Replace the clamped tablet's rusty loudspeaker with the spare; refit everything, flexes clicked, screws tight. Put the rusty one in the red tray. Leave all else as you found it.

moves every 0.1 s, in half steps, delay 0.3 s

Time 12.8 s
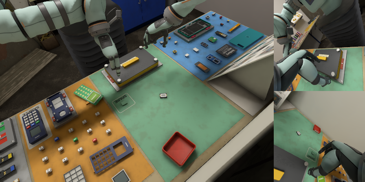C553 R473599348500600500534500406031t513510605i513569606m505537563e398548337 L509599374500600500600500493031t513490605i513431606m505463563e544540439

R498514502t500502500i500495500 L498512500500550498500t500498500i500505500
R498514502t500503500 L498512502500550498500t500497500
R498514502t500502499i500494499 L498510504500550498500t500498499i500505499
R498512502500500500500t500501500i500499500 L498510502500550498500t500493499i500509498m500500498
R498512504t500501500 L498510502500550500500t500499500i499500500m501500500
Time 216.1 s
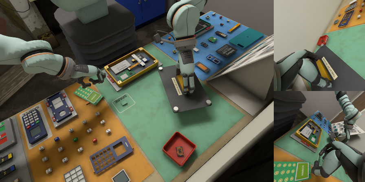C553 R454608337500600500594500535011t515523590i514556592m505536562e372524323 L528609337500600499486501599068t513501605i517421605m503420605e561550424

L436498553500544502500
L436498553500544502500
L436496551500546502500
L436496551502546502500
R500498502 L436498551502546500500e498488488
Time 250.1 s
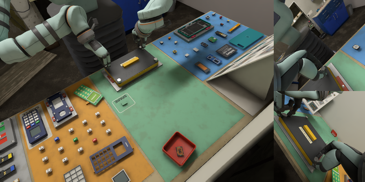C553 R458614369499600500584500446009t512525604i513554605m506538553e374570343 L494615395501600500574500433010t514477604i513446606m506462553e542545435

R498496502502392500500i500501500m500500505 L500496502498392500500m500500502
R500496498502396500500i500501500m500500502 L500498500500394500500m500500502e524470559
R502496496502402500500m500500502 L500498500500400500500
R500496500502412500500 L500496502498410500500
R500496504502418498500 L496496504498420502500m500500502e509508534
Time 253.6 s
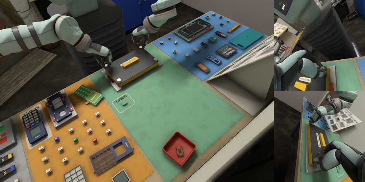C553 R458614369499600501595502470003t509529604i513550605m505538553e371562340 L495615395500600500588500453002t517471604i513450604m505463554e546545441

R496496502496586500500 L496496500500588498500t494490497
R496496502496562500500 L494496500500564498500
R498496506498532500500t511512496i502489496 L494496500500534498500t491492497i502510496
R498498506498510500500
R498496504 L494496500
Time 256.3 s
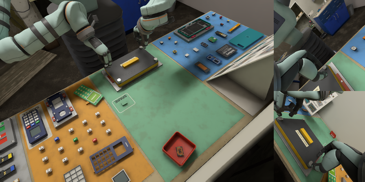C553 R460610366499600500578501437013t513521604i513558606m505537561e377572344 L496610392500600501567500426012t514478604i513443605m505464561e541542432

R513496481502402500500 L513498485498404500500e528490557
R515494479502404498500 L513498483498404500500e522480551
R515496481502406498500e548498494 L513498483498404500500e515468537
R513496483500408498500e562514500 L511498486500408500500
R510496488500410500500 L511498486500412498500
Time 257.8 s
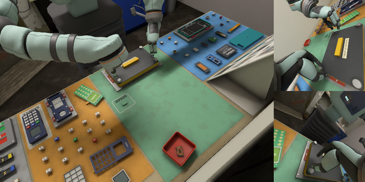C553 R471610352501600501462499592013t513521604i513558606m505537562e414552342 L507610378499600501479499598012t513478604i513443605m505463562e551542450

R504498492496452502500 L504498492500452498500
R502496498498474502500 L500496496500474498500
hold
hold
hold
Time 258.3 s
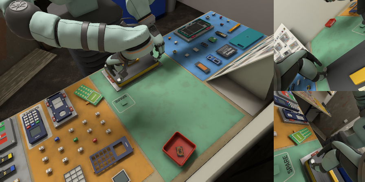C553 R473610348500600500415500552013t513521604i513558606m505537562e425550348 L509610374499600500426500567012t513478604i513443605m505463562e545545439

hold
R496498500
hold
L498498502
hold
hold
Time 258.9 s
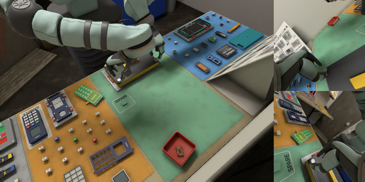C553 R473610348500600500413499549013t513521604i513558606m505537562e426550348 L509610374500600500423500564012t513478604i513443605m505463562e544545438

R498508502 L498506500500498500500
R498518502 L498516500
R496518500 L498516502
R496514500t500502500i500497500 L500512502t500498500i500503500
R498506502t500504500i500494500 Lt500496500i501505500
Rt500504500 L498500502t500496500i501506500
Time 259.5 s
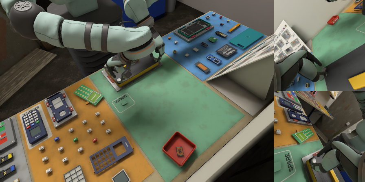C553 R473613348499600500413499550013t513521604i513558606m505537562e426552349 L509613374500600500423500564012t513478604i513443605m505463562e544547437

Rt500504500i500494500 Lt499496500i500506500
Rt500504500i500495500 Lt500496500i500501500
hold
Rt500502499i501496498 Lt500496500
Rt501507498i502491497m500500499 Lt500497499i501508498
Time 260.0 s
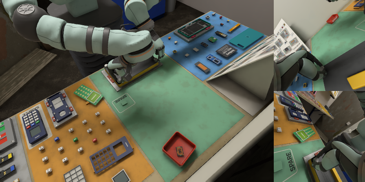C553 R473614348500600500413499550007t513525604i513552606m505537562e426553349 L509614374500600500423500564006t513474604i513448606m505463562e543548437

Rt501512496i502487495m500500497 Lt501492497i502514496m500500497
Rt501513496i502487495 Lt501491496i502515495
R498496500500502498500i502487495m500500497 L498496502500502500500t501490496i502515495
R498496500500516498500m500500497 L498496502500516498500t501488496m500500497
R498496502498534500500i502486495 L498496502500534498500
R498496502498564500500m500500497 L498496502500564500500m500500497
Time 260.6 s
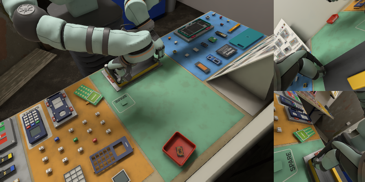C553 R473615348500600500413500550003t513527604i513549605m505537559e426553349 L509615373500600500423500564003t513472604i513450606m505463560e544548438

R498496502500590500500 L498494502502590502500m500500497e532476557
R498496502500602500500 L500494502500602502500
R498496500500602498500m500500498 L498494502500604502500e522456539
R498496500502592498500 L498494502500594500500m500500498
R498496500502584498500 L496496502498586502500e497432484
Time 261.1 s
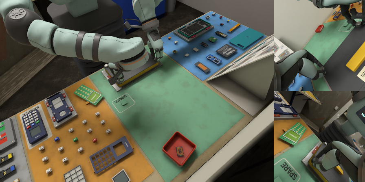C553 R473615348500600499444500583003t512527604i513549605m505537556e420554346 L509614373500600501459499591003t513472604i513450606m506463556e549546446

R498496500500574498500t502512496m500501498 L496494502500576502500
R498496500500562498500 L500494500500560500500
R496494500500552500500 L502494498498548500500e498508494
R498494500500548500500 L498494500498548500500
R500496500500552498500 L498494502500554500500
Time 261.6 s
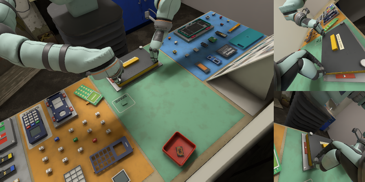C553 R473614348500600499525501597004t513527604i513549605m506538554e400558339 L509615374500600501542499591002t512472604i513450606m506463554e550529447

R498494500500572498500 L498496502500574500500
R496494500500594500500 L498496502500594500500
R496496498500602500500 L498496502500604502500
R496496500500602500500 L498496502500606500500e455530430
R496496502500602498500 L498496502500604500500t498488496m500499499e447528424
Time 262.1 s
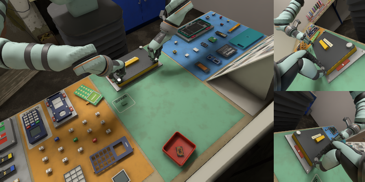C553 R473614348500600499572501569004t513527604i513549606m506538553e387558338 L509614373501600501583499556003t515473604i513451605m506463553e550539447

R496496502500604498500 L498496502500604500500e439534426
R496496502500606498500 L498496502500606498500
R496496502498606498500 L498496502500606498500
R496496502498606500500 L498496500500606498500
R496496502498600500500 L498496500500600498500
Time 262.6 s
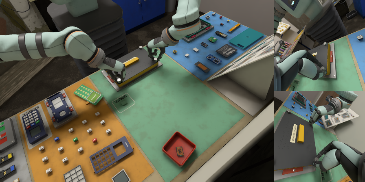C553 R473615348499600501595501470003t512528604i513550606m506538553e380559339 L509614374499600500589501454003t514472604i513451605m506462553e535550427

R496496504496576500500 L498496500500576496500
R498496504496548500500 L496496500500550496500
R498496504498522500500 L496496500500526498500
hold
R496496502500502502500
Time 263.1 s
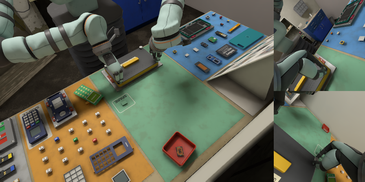C553 R473615348501600501544500410003t513528604i513550606m506538553e392569343 L510615374499600500529500404003t515472604i513450606m506462553e525550418

hold
Lt497489496i503515494
L498496502500500500500
hold
hold
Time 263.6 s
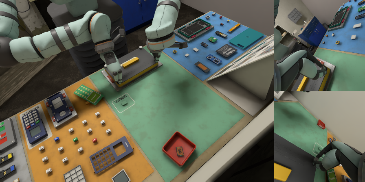C553 R473615348500600500534500406003t513528604i513550606m506538553e394570344 L509615374499600500518500402003t515472604i513450606m506462553e524550418

hold
R496496504500496500500t501509497i502488495 L496496502500498498500t499490497i501512496
R496498504500488500500t500504499i501495498 L496496500500490496500t499496499i500505499
R496496502500468502500t500499500i500501500 L496496500500470498500t500501500i500499500
R496496502500446502500 L496496502498446498500
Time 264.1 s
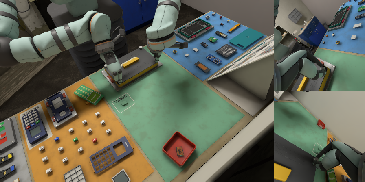C553 R473615348501600500534500406003t513528604i513550606m506538553e394570344 L510615374499600501519501402003t513472604i515451605m506462553e524550418

R498496502500420500500t500498500i500501500 L498498502498420498500t500502500i500499500
R500496502500398500500t500497500i500501500 L500498504500402500500t500502500i500498500
R500496502500390500500t500495500i500504499m500500501e453442478 L502496504500394500500t500504500i500495500m500500501
R500496502500388500500t499496500i500505499m500501503 L502498504500390500500t500505500i499494499m500501504e561502568
R500494502500392500500i500505499m500499504 L502496504500394500500m500500505
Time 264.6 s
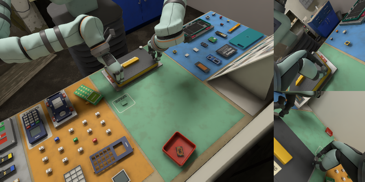C553 R473615348500600500568500427006t514527604i513553606m506538552e386566341 L509614373500600500556500417006t513474604i515449606m506462553e528551421

R502494502500398498500i500501500m500498506 L502496504498398500500t500501500m500500505
R500494500502398500500t500499501i501497500m500499505 L500496504498396500500i499499500m500500505
R500496502502394500500m500500505 L500496502498394500500m500501504
R500496504502396498500m500499503 L500496502498398500500m500501504e530466553
R498496504502402498500i500499500m500500503 L500498502498404500500m499500502
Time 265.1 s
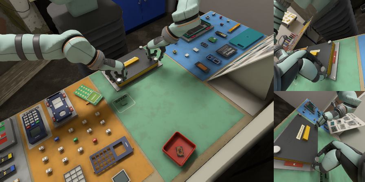C553 R473614348499600499598501519014t513522604i512560605m506537557e380552336 L509614373501600500600499502014t513479604i514443605m506462557e544551440

R498496504500408500500 L500496502498410500500i500501500
R498498502500416500500 L496494504498418502500e507488514
R498498502500420500500 L494496504498422502500e503546526
R498498502498414500500 L498498502500412500500e495574520
R498498502496402502500t500501500i500499500 L502498500498398500500i499500500
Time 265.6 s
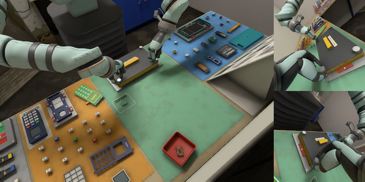C553 R473614348500600500535500594013t513521605i513558605m506537562e400556339 L509614373501600501551498586013t513479604i513442605m505463562e552541453

R498498502498392502500t500504499i500497499 L502498500498390498500t500499500i500501500
R498498500498390500500t500508498i501492498m500500498 L500498500498390498500t500494499i500506499m500500499
R498498500496402500500t500505500i500495500m499500500 L498496500498402498500t500496500i500505500m500500501
R496496500496422502500i500498501 L496498500500422496500t500497500
R496496502498454502500t500497501i500499501m500500501 L496498500502452496500t500498501i500503501m500500501e476510461
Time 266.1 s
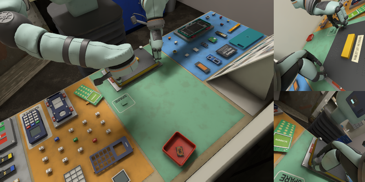C553 R473615348501600501448499585010t513523604i513556605m506537563e421554346 L509614374499600501463499593012t513478604i513443605m505463562e547557450

Rt499502499i500499499 L498496502502484498500t499497500i500504500
R498498502498516500500t500508497i501494497m500500498 L500496502500516500500i500501500
R498498502498544500500t501516495i502487495m500500497 L498498502500544500500t500499500i501503499
R498496502498572500500 L498498502502572500500t500495499i501508498m500500499
R496496502498594500500m500500497 L498496502502594500500t501490497i502513496m500500497
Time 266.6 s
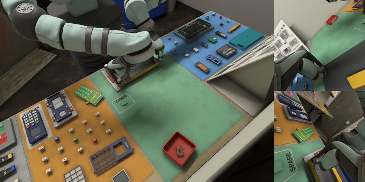C553 R473615348500600501414500551007t513525605i513551605m505537562e426553349 L509614374500600500424500565005t513473604i513448606m505463563e543560443

R496496502500604500500 L498496502500606500500t501487496i502514495e532454547
R496496500500608498500m500500497 L498496502500610502500i502514495m500500497
R496496500500604498500 L496494502500604502500m500500497
R496494502502594498500e421504477 L498494500500594502500e505438482
R498494502502588498500m500500498 L500494500500588502500m500500497
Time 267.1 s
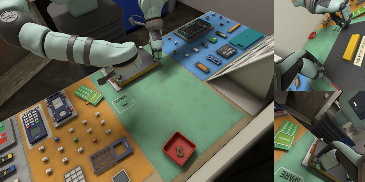C553 R473615348500600499478501598003t513527604i514549604m505537558e410555342 L509615374501600501496499600003t513471604i513450605m505463560e551550455

R498494502500592500500 L502494498500590500500
R498494502500600500500 L498494500498598502500
R498494500500606498500t503513496m500500498 L496496502500606504500t500487495m500500498
R498494500498608498500 L496496502500610502500
R496494502500602498500e468482495 L496496502500606502500
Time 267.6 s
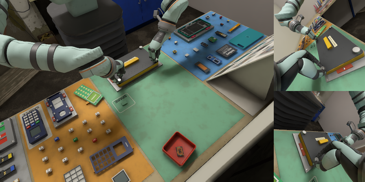C553 R473615348499600499564501577003t512528604i514550604m505537555e388555337 L510614373502600501576498565003t514472604i513450605m505463556e550546450

R496494504500596498500e476524505 L496496502502600502500m500500498
R496496504500598498500 L496496500502600500500
R498496502498606498500 L496496502500606500500
R498496502498610498500 L496496502500610500500
R498496502498610498500 L498496502500610498500
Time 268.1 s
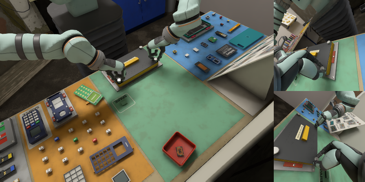C553 R473615348498600500600502499003t513529604i513551605m505537554e379553337 L509615374500600500598500482003t514472604i513450605m505463554e541552436

R498496502498598500500 L498496502500598498500
R498496504496578500500t500511497i502487496m500501499 L496496500502578498500
R498496504496548500500 L496496500502550498500
R498496502498520502500 L496496502500522498500
hold
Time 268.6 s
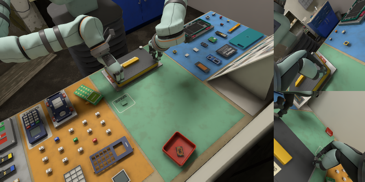C553 R473615348501600502554501416002t514529604i513551605m505537554e389567341 L510615374499600499540500408003t514472604i513450605m505463553e527551420

R498496502
Lt499488496m500499499
R498498502498498500500t500505498i500494498 L496496502500498500500t499494498i501506498
R498498502500494500500t500499500i500501500 L496496502500496500500t500501500i500499500m500501500
R498496502500478500500 L496496502500478500500m500501501
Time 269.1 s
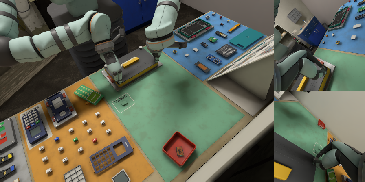C553 R473615348500600500535500406003t514529604i514551605m505538553e394570343 L509615374500600500518500402003t514472604i513450605m505463553e524551418

R498496502500456500500t500498500i500502500 L496496502500456500500t500501500i500498500
R498496502500430500500t500498500i500502500e449466480 L498498502500430500500t500502500i500498500e519500515
R498496500500406500500t500497500i500503500 L500498502500406500500t500503500i500497500
R500496502502394500500t499495500i500504500m500500503 L500496502500394500500t499505500i499494500m500500503
R500496504502390500500m500498506 L500496504500390500500t499504500i499494500
